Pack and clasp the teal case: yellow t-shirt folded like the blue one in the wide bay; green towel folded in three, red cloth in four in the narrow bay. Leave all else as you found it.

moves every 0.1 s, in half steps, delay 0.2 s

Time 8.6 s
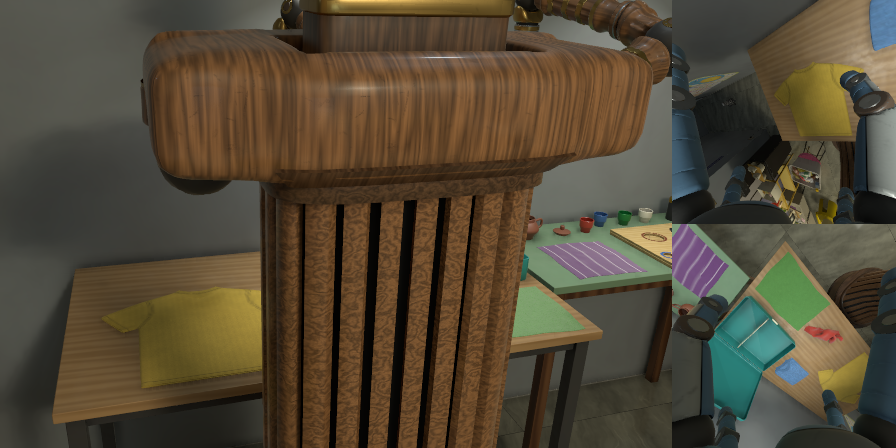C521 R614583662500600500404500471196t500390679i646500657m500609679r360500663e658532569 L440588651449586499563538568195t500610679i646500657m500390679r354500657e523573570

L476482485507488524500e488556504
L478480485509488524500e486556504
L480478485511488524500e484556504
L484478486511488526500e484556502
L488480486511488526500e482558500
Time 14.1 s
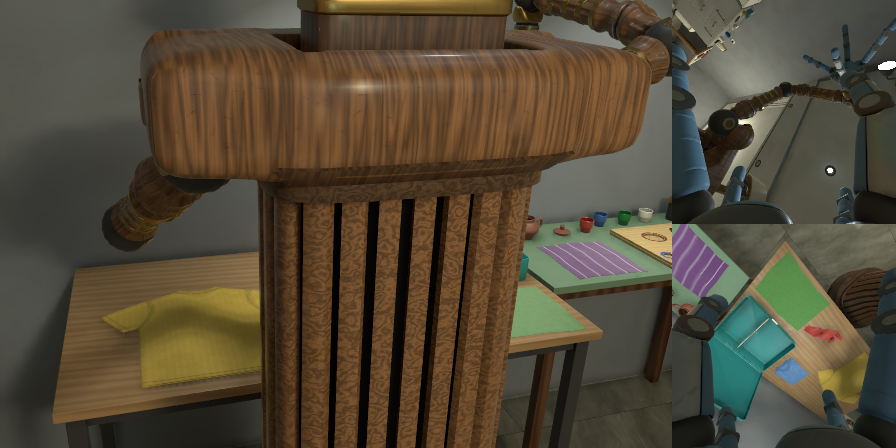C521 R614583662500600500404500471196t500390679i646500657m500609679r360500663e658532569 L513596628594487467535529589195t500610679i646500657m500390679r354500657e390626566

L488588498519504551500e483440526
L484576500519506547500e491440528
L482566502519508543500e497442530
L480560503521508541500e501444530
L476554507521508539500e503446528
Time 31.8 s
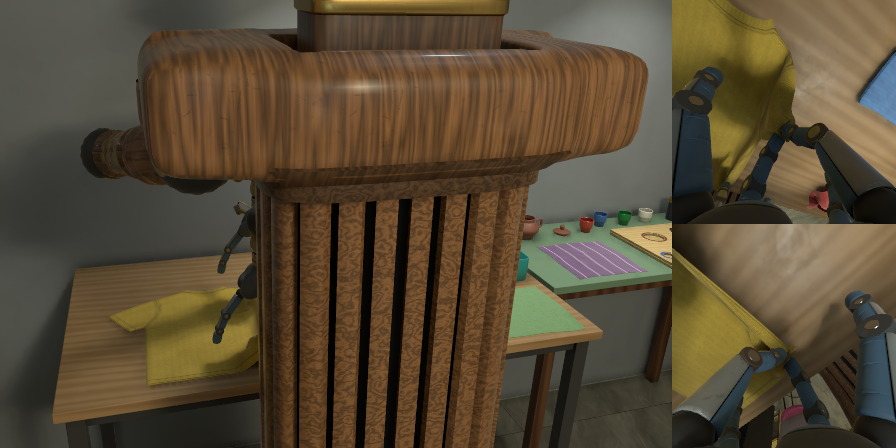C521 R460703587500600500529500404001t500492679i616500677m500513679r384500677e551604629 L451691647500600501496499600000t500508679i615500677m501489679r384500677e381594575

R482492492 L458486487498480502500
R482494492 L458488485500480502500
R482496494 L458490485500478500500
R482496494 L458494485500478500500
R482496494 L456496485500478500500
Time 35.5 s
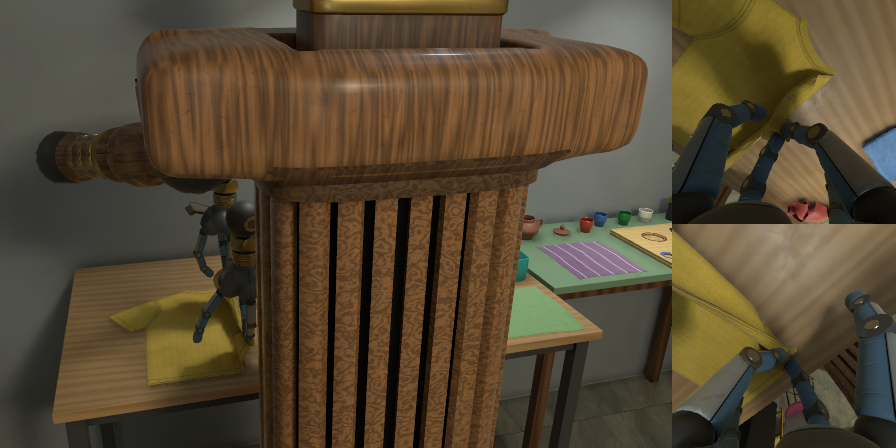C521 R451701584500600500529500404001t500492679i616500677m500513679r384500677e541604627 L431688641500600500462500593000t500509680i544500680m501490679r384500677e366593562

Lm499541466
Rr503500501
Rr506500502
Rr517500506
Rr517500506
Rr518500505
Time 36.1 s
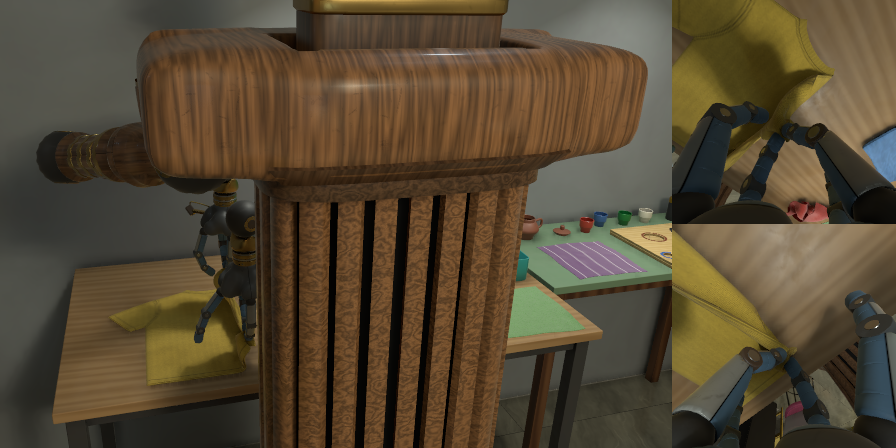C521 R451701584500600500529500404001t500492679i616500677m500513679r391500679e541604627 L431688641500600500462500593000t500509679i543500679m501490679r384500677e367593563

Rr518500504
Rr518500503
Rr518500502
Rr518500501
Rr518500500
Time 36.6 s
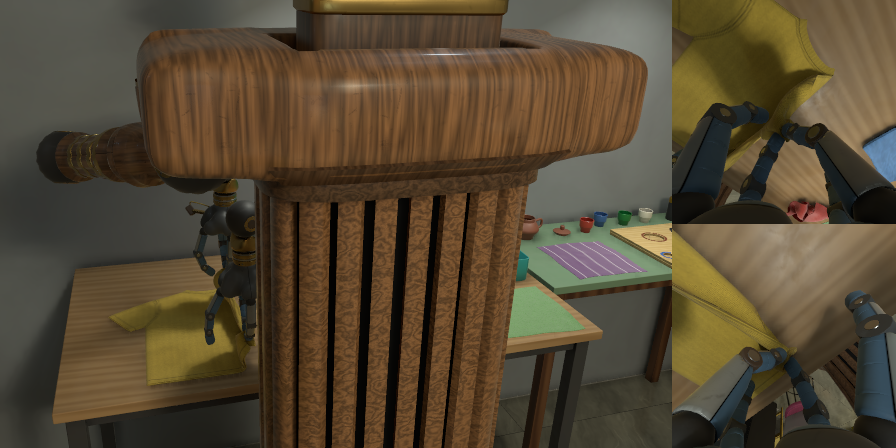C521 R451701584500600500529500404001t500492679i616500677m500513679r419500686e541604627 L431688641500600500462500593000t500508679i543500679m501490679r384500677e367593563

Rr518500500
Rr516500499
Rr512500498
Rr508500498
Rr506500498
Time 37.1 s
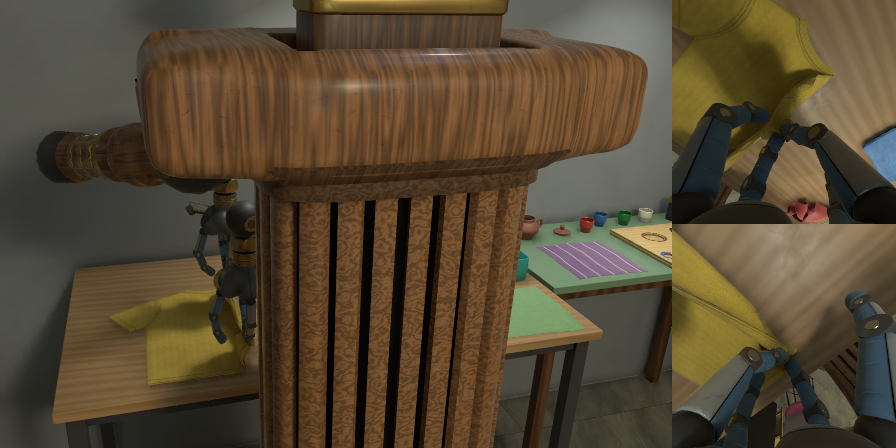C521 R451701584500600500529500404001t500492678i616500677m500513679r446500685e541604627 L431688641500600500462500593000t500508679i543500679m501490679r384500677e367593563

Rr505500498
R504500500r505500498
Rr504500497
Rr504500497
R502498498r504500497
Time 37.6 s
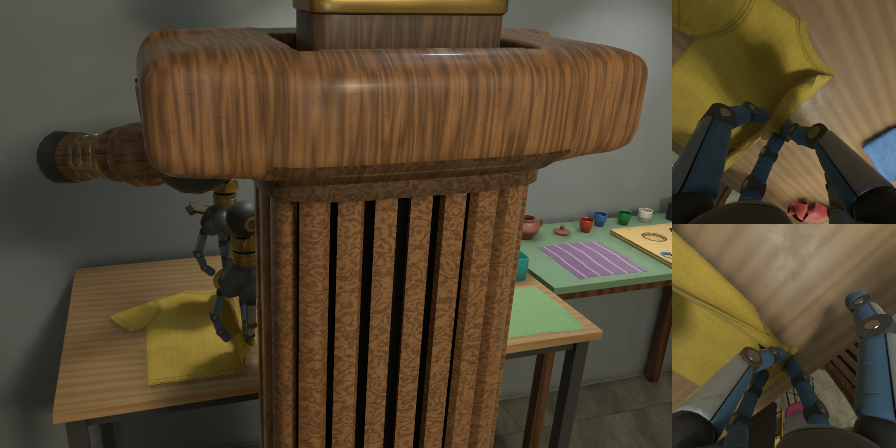C521 R451702584500600500529500404001t500491679i616500677m500512679r453500682e542604627 L431688641500600500462500593000t500508679i543500679m501490679r384500677e367593563

Rr503500498
hold
R500498498500500496500 L498500496502498496500
R498500498502500492500 L494502496504498492500
R496502496504500488500 L488504494506498488500
R496502496504500484500 L484506492506498484500
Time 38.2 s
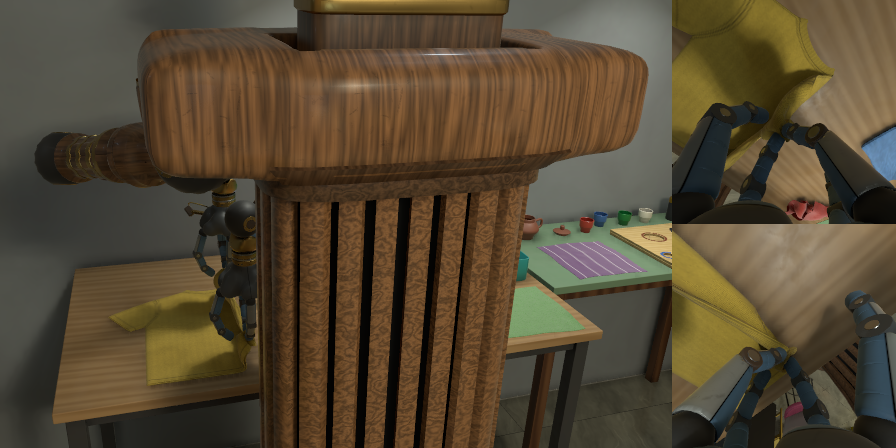C521 R451702584503600501529500404001t500492679i616500677m500512679r457500679e539604627 L430688641503600501461500592000t500508679i543500679m501490679r384500677e365594560

R494502496505500480500 L482508492508496482500
R494504496507500478500 L482510494509496480500
R494506496507500480500 L482512492509496480500
R496506496507500480500 L482514492511496480500
R496506498507500478500 L484516492511496480500
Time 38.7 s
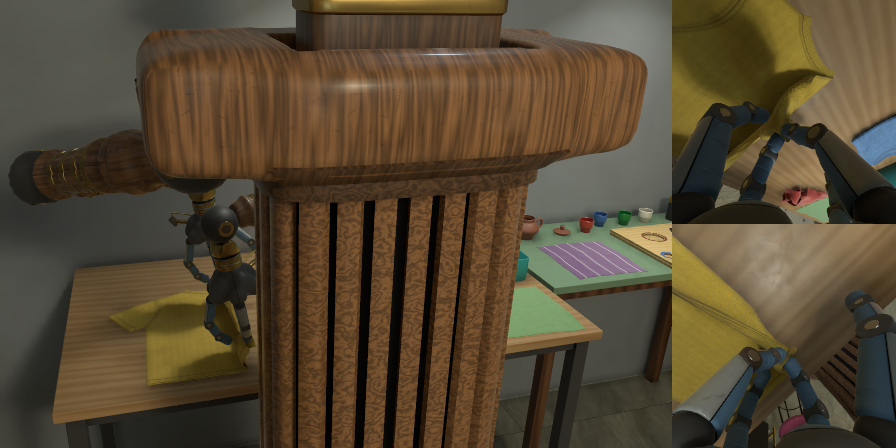C521 R449703583521598506529500404001t500492679i616500677m500512679r457500679e524602623 L425691639519598509458500591000t500508679i543500679m501490679r384500677e357601546

R496506496507500478500 L482516494509496480500
R496506496507500480500 L482518494509496478500
R496508498507500480500 L484518494509496478500
R494508498507500478500 L486520494509494480500
R494508496507498478500 L486522494509494480500
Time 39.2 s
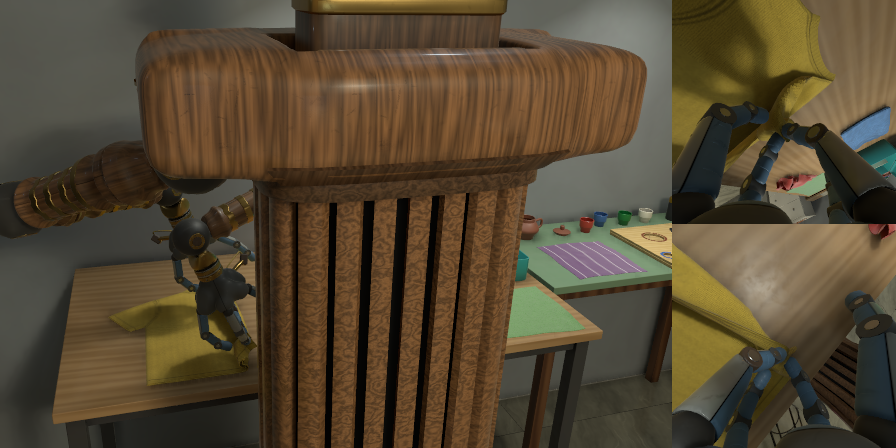C521 R448705583540591512529500404001t500492679i616500677m500512679r457500679e508603615 L421696638538591518455501589000t500508679i543500679m501490679r384500677e353612531

R496508496507498480500 L486524492509496480500
R498508496507500480500 L486524494507496478500
R498510498507500480500 L488526494507494478500
R498510498507500480500e441504452 L488528494507494480500
R498510498506500482500e445496455 L490528494506496482500
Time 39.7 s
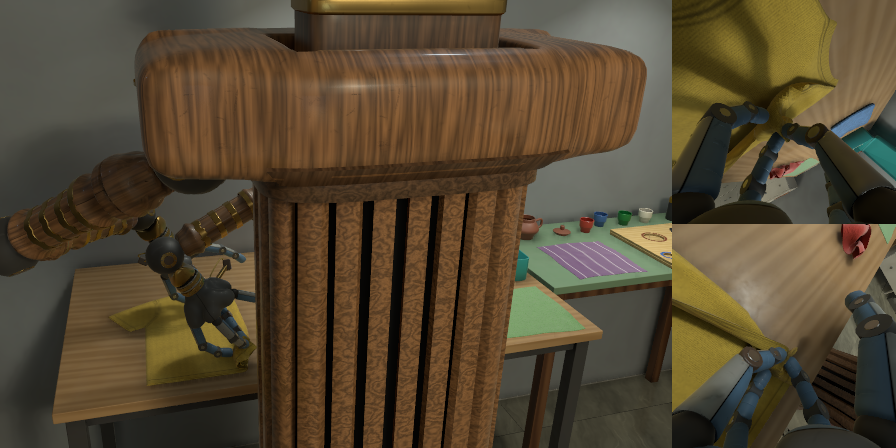C521 R447707583557580517529500404001t500492679i616500677m501512679r457500679e494605605 L417703637554580527451504587000t500508679i543500679m501490679r384500677e355625518

R496506498506500486500e455500459 L492524496506496486500
R498504498504500490500 L496516498504498490500
R502504498502500492500 L500510498502498492500
L500506498
R506504500
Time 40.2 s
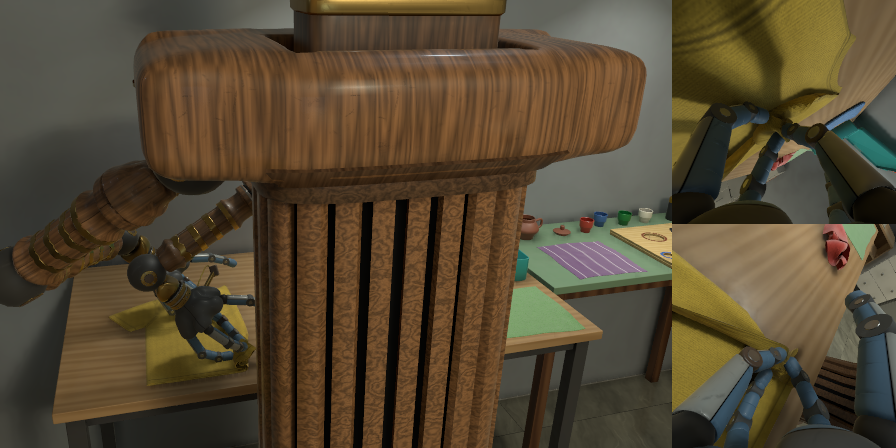C521 R446709582567571520529500404001t500492679i616500677m501512679r461500678e485605596 L415708636563571532449506586000t500508679i541500678m501490679r384500677e360634512

hold
hold
Lt500500498m499509493
Lt500512502m499493501
Lt500513502
Lt500513502m499493501
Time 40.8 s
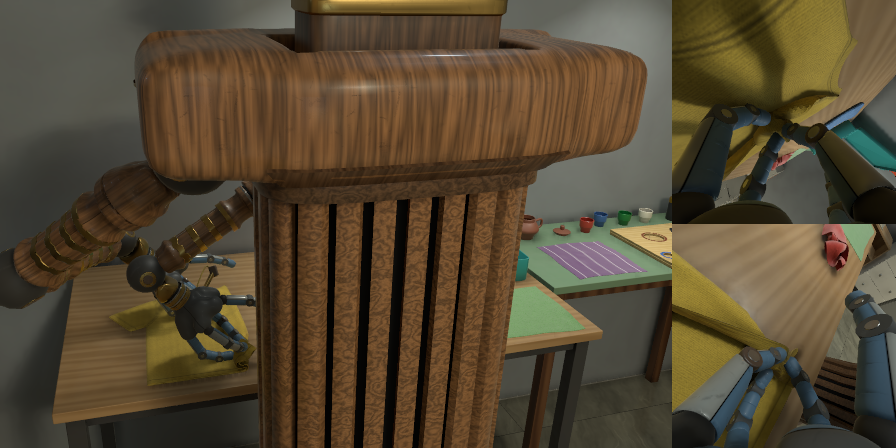C521 R446709582567572520529500404001t500492679i616500677m501512679r462500678e485605596 L415709636563571532449506586001t500510679i539500678m501490679r384500677e360634512

Lt500513502m499493501
Lt500512500m500493501
Lt500508498m500493500
Lt500503497m500493500
Lm500493500
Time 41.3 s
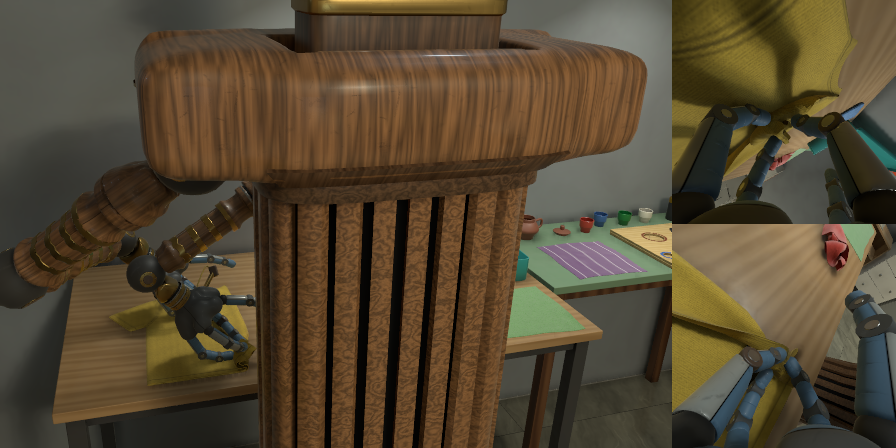C521 R446709582567572520529500404001t500492679i616500677m501512679r462500678e485605596 L415709636563571532449506586032t500531682i539500678m500479680r384500677e360634512

Lm500493500
Lm500493500
Lm500495499
hold
hold
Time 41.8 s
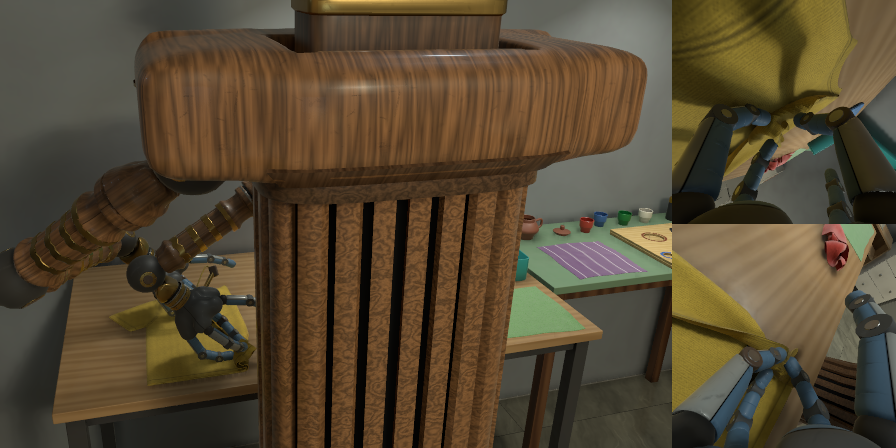C521 R446709582567572520529500404001t500492679i616500677m501512679r462500678e485605596 L415709636563571532449506586044t500532679i539500678m500469679r384500677e360634512

Rt500488502m499507501
hold
Rt500487502m499507501
Rt500487502m500507501
Rt500487501m500507500
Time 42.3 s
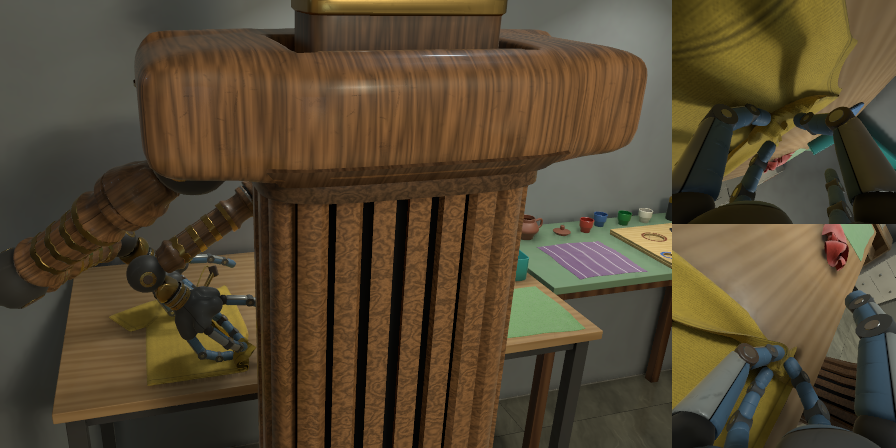C521 R446709582567572520529500404017t500481681i616500677m500517679r462500678e485605596 L415709636563571532449506586045t500532679i539500678m500468679r384500677e360634512

Rt500489499m500507500
Rt500495497m500507500
Rm500507500
Rm500508500
hold
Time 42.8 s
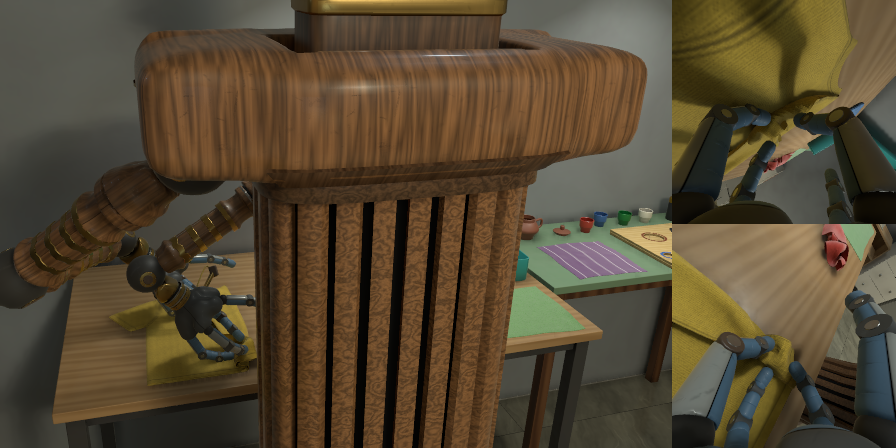C521 R446709582567571520529500404040t500468679i616500677m500527679r462500678e485605596 L415709636563571532449506586045t500532679i539500678m500468679r384500677e360634512

hold
Rm500501500
hold
R504502500 L504500498
R500494498500500502500 L498492496498502502500
R492484496498500506500 L490482494496502508500
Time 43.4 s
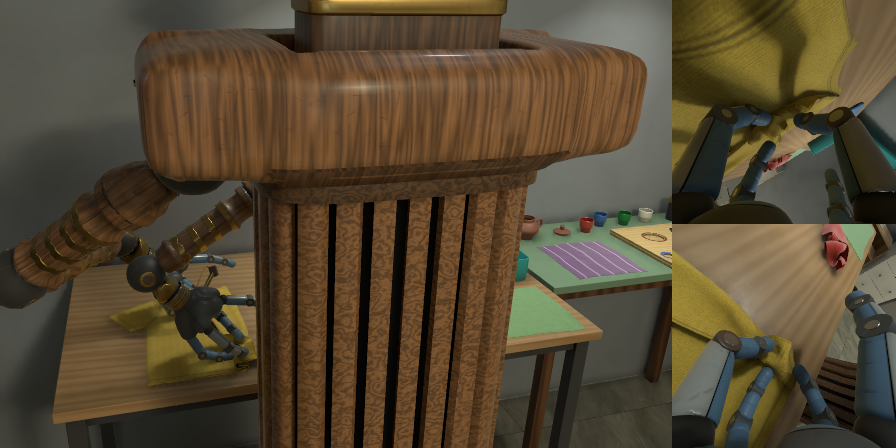C521 R446709582567572520529500404045t500468679i616500677m500532679r462500678e485605596 L415709636563571532449506586045t500532679i539500678m500468679r384500677e360634512

R482470494498500512500 L482470494496500512500
R478462491496500516500 L478462491494500516500
R476458489493500520500 L476458491489500520500
R476460489493500524500 L476462491489500522500
R478464491493500524500 L476466491489500522500
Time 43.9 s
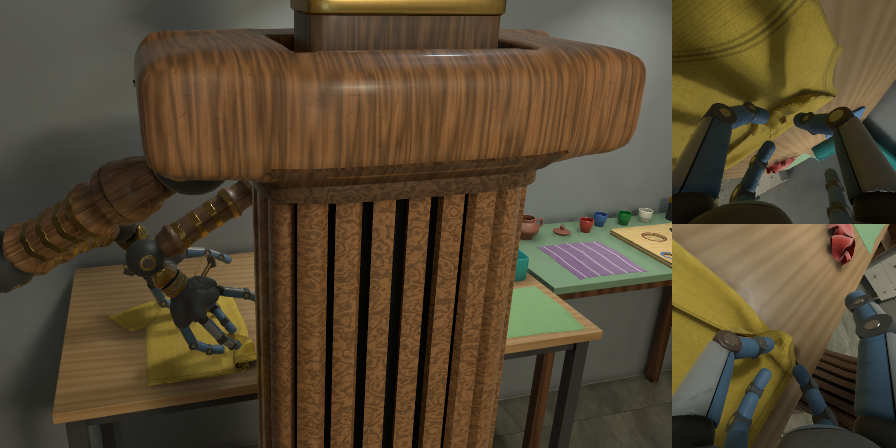C521 R440700580556581517529500404045t500468679i616500677m500532679r458500679e488599602 L408700634552581526448505586045t500532679i542500679m500468679r384500677e353623514

R478468493493500524500 L478466493489500522500
R480470491493500524500 L480466493489500522500
R480468491493500524500 L480468493489500522500
R482470490491500522500 L482472494487502522500
R484472490491500522500 L482474494487502522500
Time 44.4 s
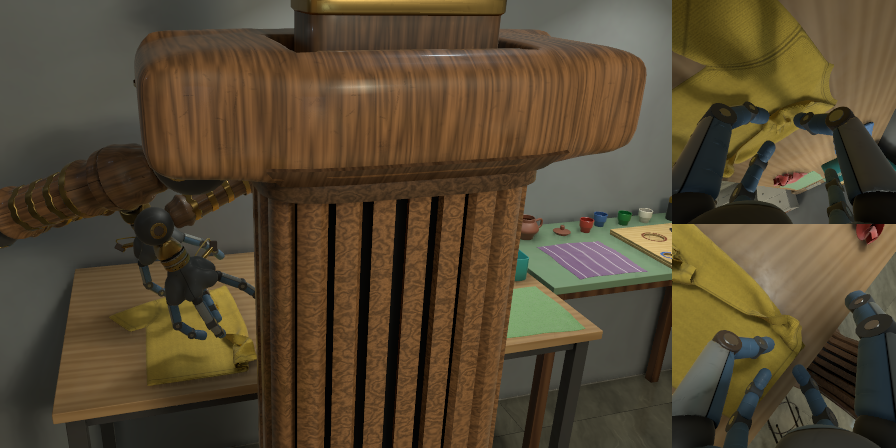C521 R433693578538592512529501404045t500468679i616500677m500532679r458500679e496592611 L402693632536592519447503585045t500532679i542500679m500468679r384500677e347607521

R486476492493502524500 L484474494489500522500e501460536
R486478492493502524500 L486476494489500524500
R488482490493500524500 L490480494489500524500
R490484490493500524500 L488484496489500522500
R494488492493500522500 L490486496489500520500
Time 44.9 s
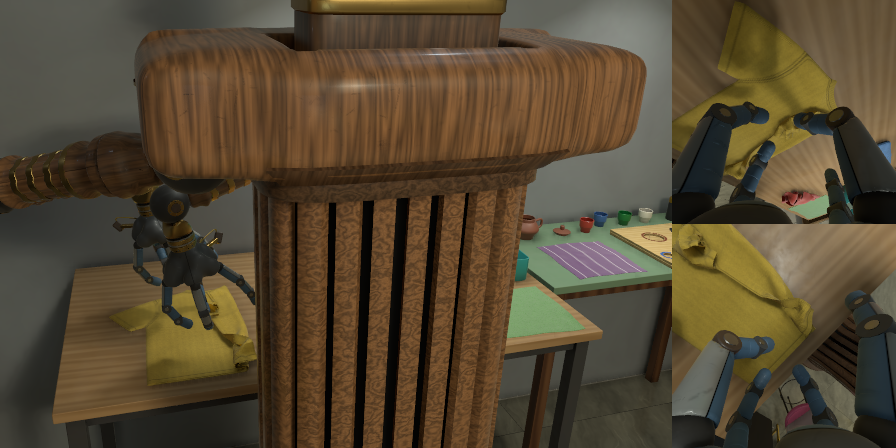C521 R428687575517598506529501404045t500468679i616500677m500532679r458500679e505589618 L396687630515598508447501585045t500532679i542500679m500468679r384500677e346594530

R496492492493500520500 L494488498492500518500
R498496494496500516500 L498492498494500514500
R500496496496500510500 L498496498494500510500
L500498498496500506500
R502498498500500502500
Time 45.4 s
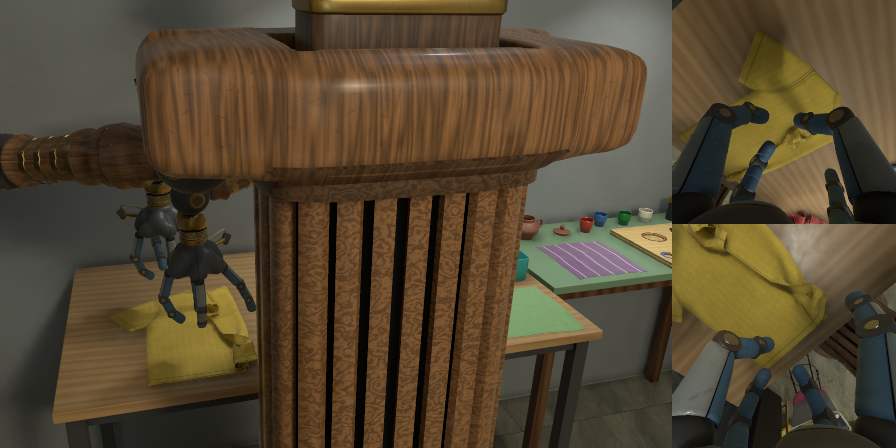C521 R426685574501600500529500404045t500468679i616500677m500532679r458500679e514590622 L393685629501600500447500585045t500532679i542500679m500468679r384500677e348587538

hold
hold
Lt500505500i510500500m500507501r492500495
Li517500503r491500494
Li517500503m500507501r489500494
Li517500502m500507500r488500492
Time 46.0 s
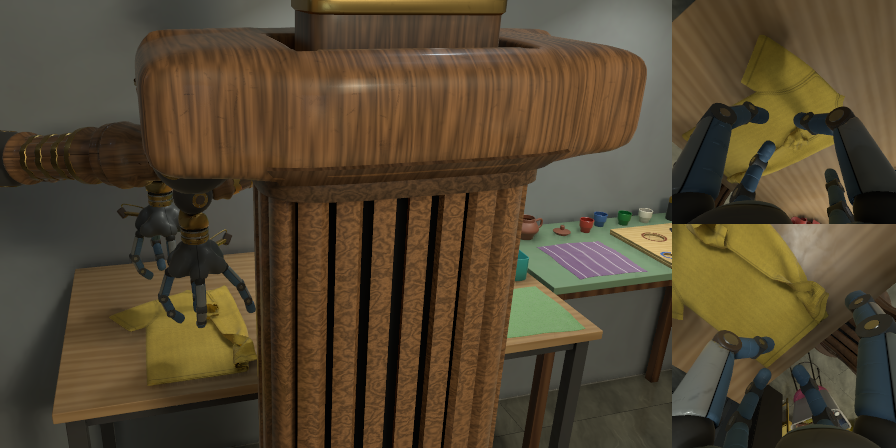C521 R426685574500600500529500404045t500468679i616500677m500532679r458500679e514590622 L393685629500600500447500585045t500535679i547500679m500470680r381500675e349587539

Li517500501m500507500r488500492
Li517500501m500507500r490500493
Li517500500m500507500r491500493
Li517500499m500507499
Li517500498m500507499
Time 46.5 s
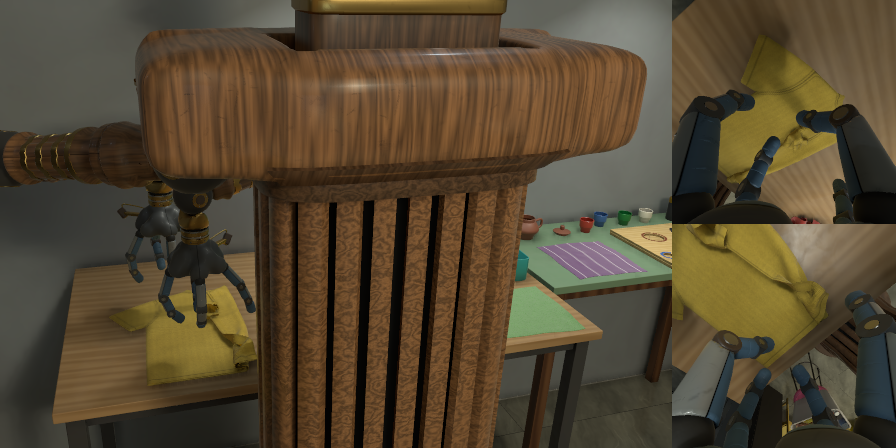C521 R426685574500600500529500404045t500468679i616500677m500532679r458500679e514591622 L393685629500600500447500585037t500537679i574500682m500480680r364500664e349587539

Li517500497m500507499
Li517500496m500505499
Li517500495
Rt500510501i508500495m500505500r490500500 Li517500495
Ri510500494r483500503 Li517500494
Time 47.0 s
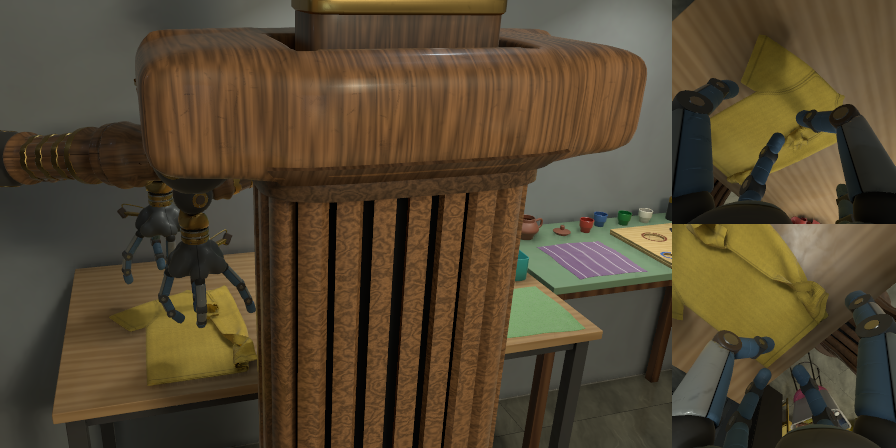C521 R426685574500600500529500404045t500468679i616500677m500532679r458500679e514591622 L393685629500600500447500585028t500537679i599500679m500489679r360500661e349587539

Rt500510501i511500493r483500503 Li517500493
Rt500510500i512500492r483500502 Li516500492
Rt500510500i512500492r483500501 Li516500491
Rt500510499i512500492r483500501 Li513500493
Ri509500494r483500500 Li509500495
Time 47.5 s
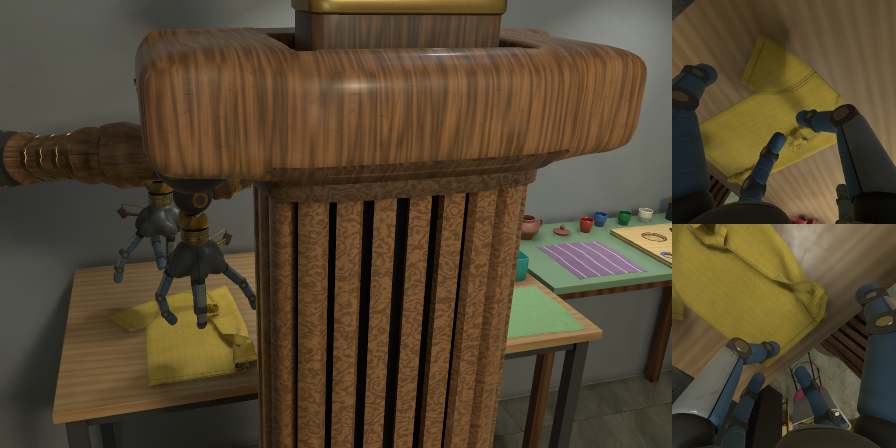C521 R426685574500600500529500404036t500482680i630500668m500537679r437500682e514591622 L393685629500600500447500585028t500537679i625500669m500490679r360500661e349587539

Ri505500496r483500499 Li507500496
Rr483500498 Li506500497
Rr483500497
Rr483500496 Li502500499
Rr483500495
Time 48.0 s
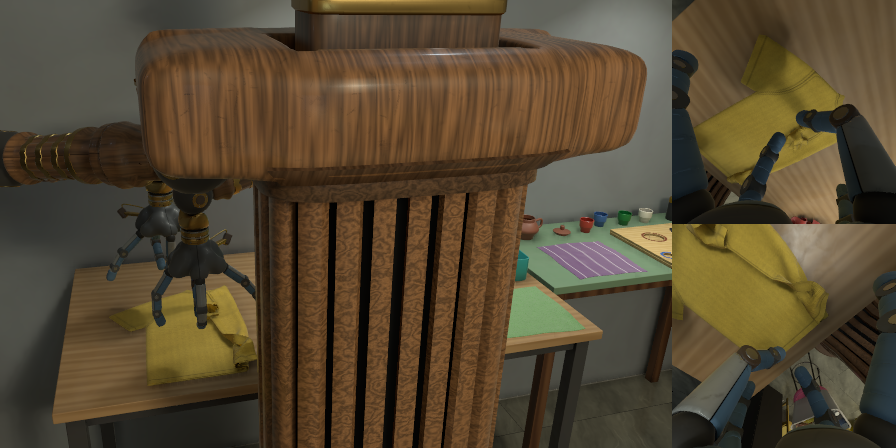C521 R426685574500600500529500404028t500490679i640500661m500537679r411500681e514591622 L393685629500600500447500585028t500537679i640500661m500490679r360500661e349587539

Rr483500495
Rr483500494 L504498498500502500500
R504500498500496500500r483500493 L506498500500506500500
R508502496500492500500r484500492 L508500502500510500500
R512502496500490500500r484500491 L510500506500514500500
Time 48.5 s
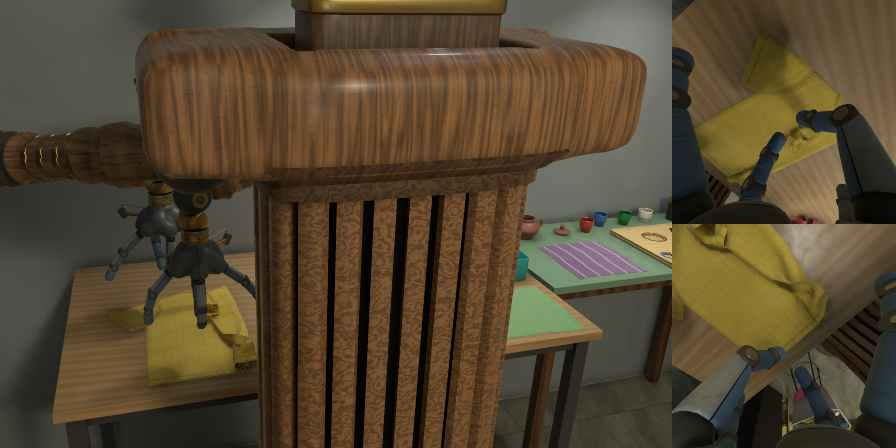C521 R426685574500600500529500404028t500490679i640500660m500537679r385500674e514591622 L393685629500600500448500585028t500537679i640500661m500490679r360500661e349587539

R514500496500488500500r487500492 L514500508500516500500
R516500494500482500500r490500494 L516502510500520500500
R516502494500480500500r493500496 L518504510502524500500
R518504496500478500500r495500497 L520504511502528502500
R520506497500476500500r496500498 L520504511500532502500
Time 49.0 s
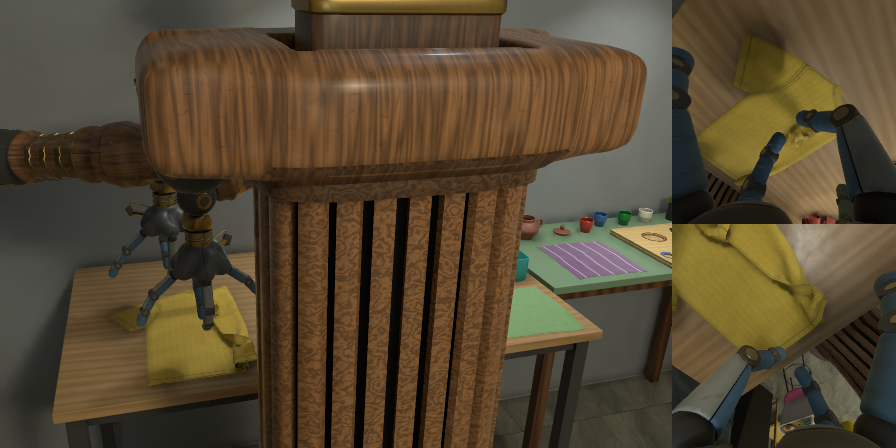C521 R429686573500600500542500409028t500490679i640500660m500537679r365500663e516590623 L396686632501600500462500593028t500537679i640500661m500490679r360500661e351587543

R522506497500474500500 L520506513500532500500
R522506497500474500500 L522506513500532500500
R520506497500476500500 L522506511500534500500
R520508497500476500500 L520506509500534500500
R520510499500474500500 L520508509502532500500
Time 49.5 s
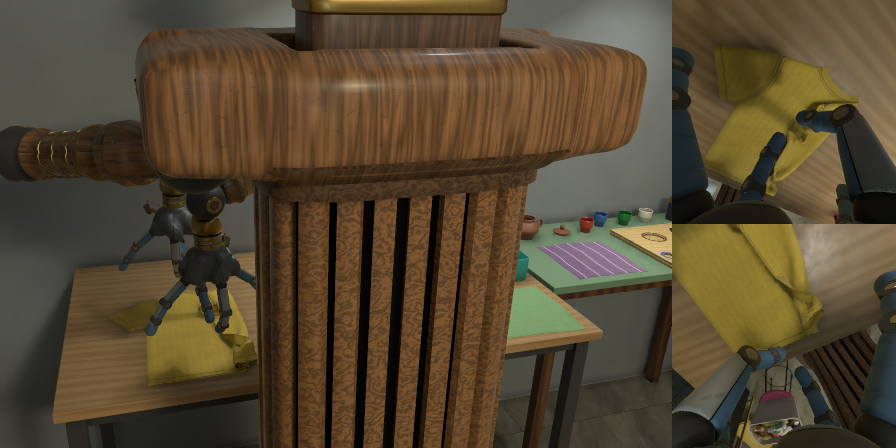C521 R434688572500600500562500422028t500490679i640500660m500537679r360500660e519589625 L401688636500600500492500600028t500537679i640500661m500490679r360500661e354587549

R520508501500474500500 L520508507502532500500
R520508501500474500500 L520508507500532500500
R518510500500474500500 L520508507500532500500
R518510502500476500500 L520510505500532500500
R518508502500476500500 L518510502500532500500
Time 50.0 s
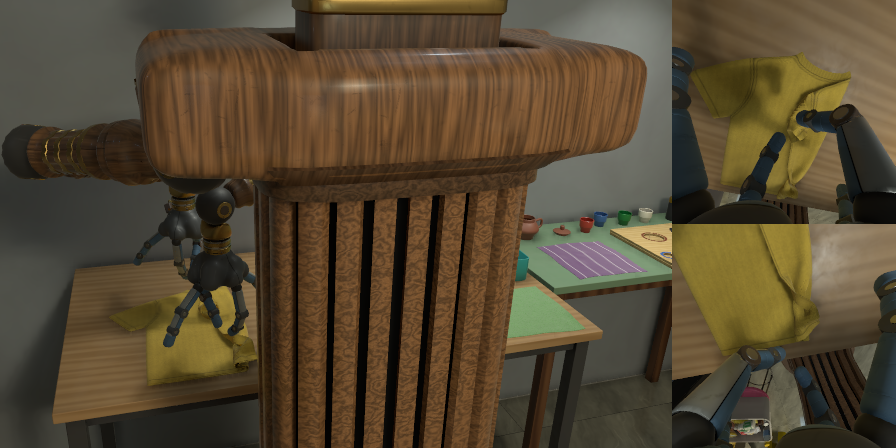C521 R439691572500600500580500440028t500490679i640500660m500537679r360500660e522588626 L406691638500600500524500597028t500537679i640500661m500490679r360500661e357587553

R518510502500474500500 L518510502500532500500
R518512504500474500500 L518510502502532500500
R518512506500476500500 L518510500502532500500
R518512506500476500500 L518512498500534500500
R516512506500474500500 L518514498500534500500
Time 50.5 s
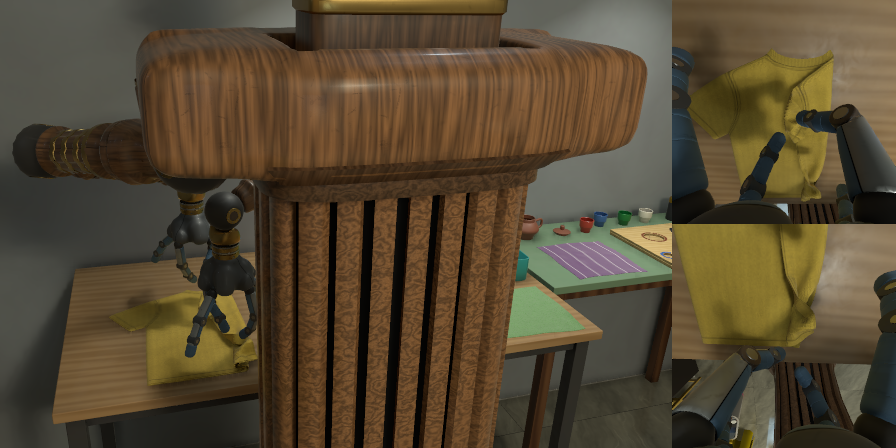C521 R443694574500600500592500461028t500490679i640500660m500537679r360500660e524587627 L411694640500600500553500585028t500537679i640500661m500490679r360500661e360588556

R516514508500474502500 L518514498500532500500e512516510
R516516510500474502500 L518514496500532500500
R516516510500476500500 L518514494500532500500
R514516512500476500500 L516514494500532500500
R514518512500476500500 L516514494500532500500
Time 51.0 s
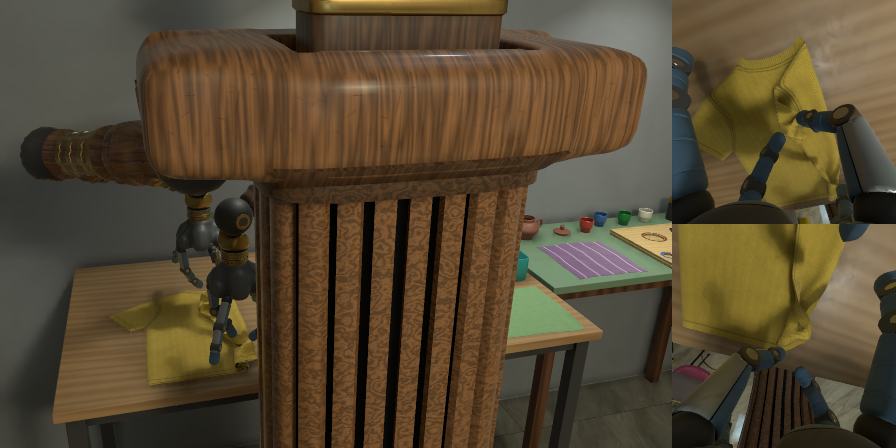C521 R447699577500600500599500487028t500490679i640500660m500537679r360500660e527587628 L415699639500600500580500560028t500537679i640500661m500490679r360500661e362590558

R514516512500478500500 L516514494502528500500
R512514510500480500500 L514514492502526500500
R510512508500482500500 L510512492500522500500
R508510506500484500500 L510508494500518500500
R508508506500488500500 L508506494500514500500
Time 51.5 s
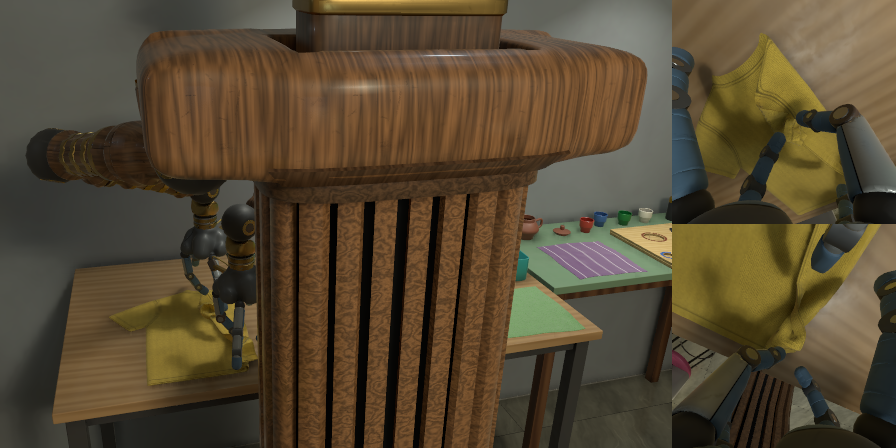C521 R450703580500600500600500507028t500490679i640500660m500537679r360500660e529586629 L419703638500600500592500539028t500537679i640500661m500490679r360500661e364591560

R506506504500492500500 L506504496500510500500
R504502502 L504502498500506500500
hold
hold
hold
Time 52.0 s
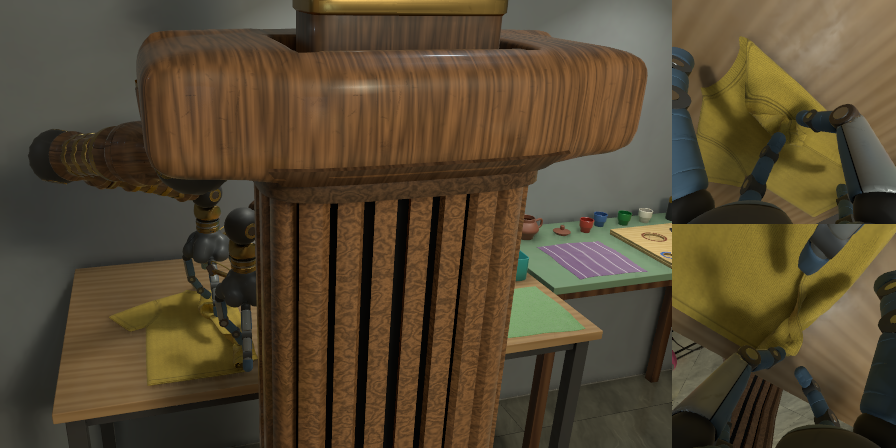C521 R451705582500600500599500515028t500490679i640500660m500537679r360500660e530586629 L420705638500600500596500529028t500537679i640500661m500490679r360500661e364592560

R502504498 L502502496
R502510498 L504508496
R504516498 L504512496
R504518498 L504514496
R504520498 L504516494
R502520498 L504516494
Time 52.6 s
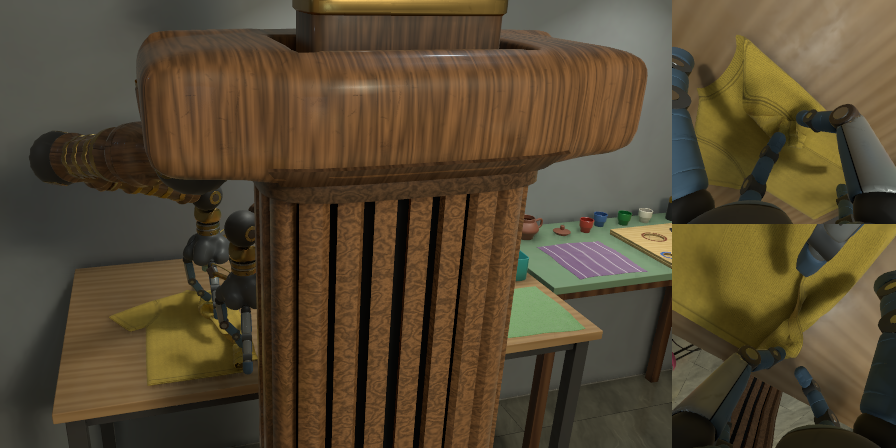C521 R451708582500600500599500515028t500490679i640500660m500537679r360500660e529589629 L420707637500600500596500529028t500537679i640500661m500490679r360500661e364593560

R502518496 L504516494
R502518496 L504516496
R502516498 L502514496
R504512498 L502510496
R504506498
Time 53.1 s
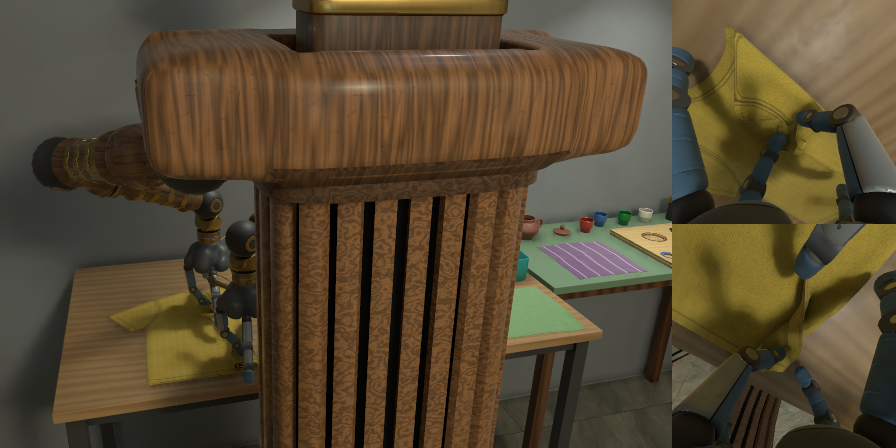C521 R451714581500600500599500515028t500490679i640500660m500537679r360500660e528592628 L421712636500600500596500529027t500537679i640500661m500490679r360500661e365596560

hold
hold
hold
Lt500490502
hold
Lt500490501
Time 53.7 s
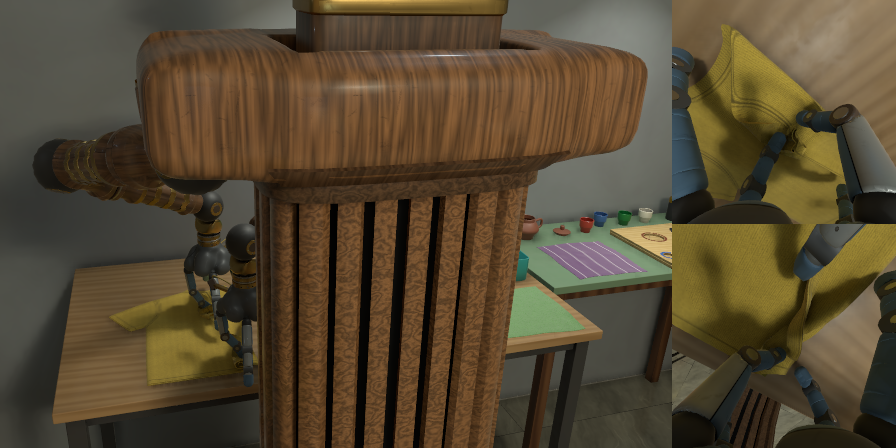C521 R451714581500600500599500515027t500491678i640500660m500537679r360500660e529593628 L421714636500600500596500529025t500535680i640500661m500490679r360500661e365596560

Lt500489500
Lt500487499
Lt500486497
Lt500483494
hold
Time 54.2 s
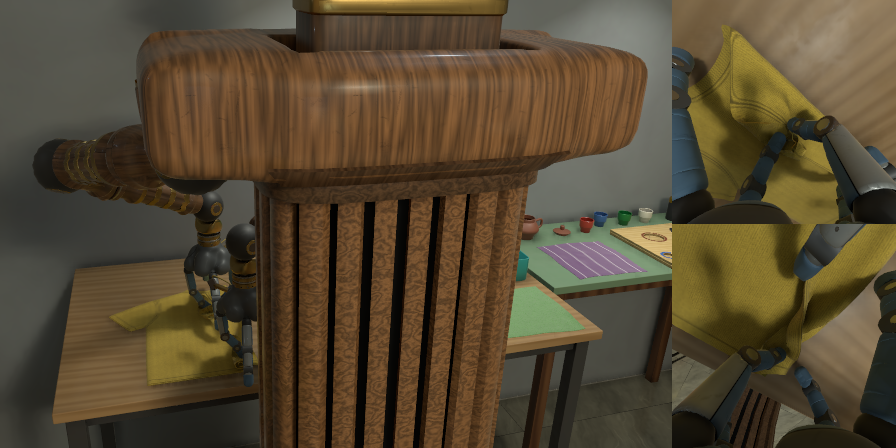C521 R451714581500600500599500515027t500491678i640500660m500537679r360500660e529593628 L421713636500600500596500529006t500516680i640500661m500490679r360500661e365596560

hold
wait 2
Rm500498500
Rm500493501
Rm500493501
Rm500493501
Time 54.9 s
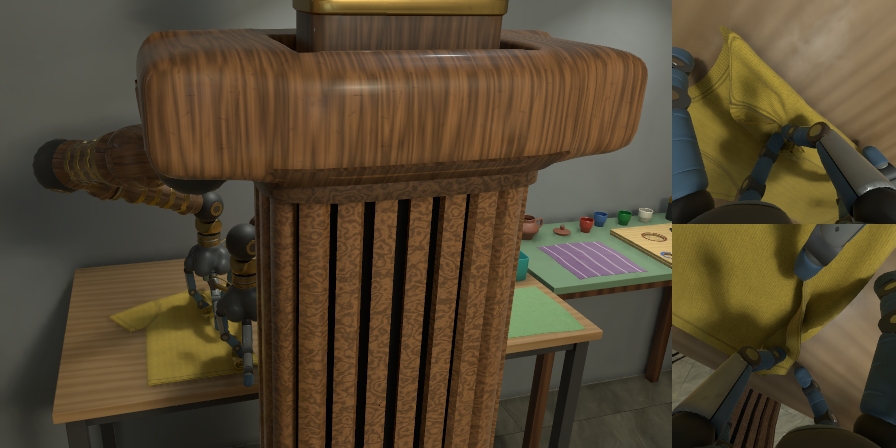C521 R451714581500600500599500515025t500491678i640500660m500535679r360500660e529593628 L421713636500600500596500529001t500508678i640500661m500487680r360500661e365596560

Rm500493500
Rm500493500
Rm500493500
Rm500493500
Rm500492499
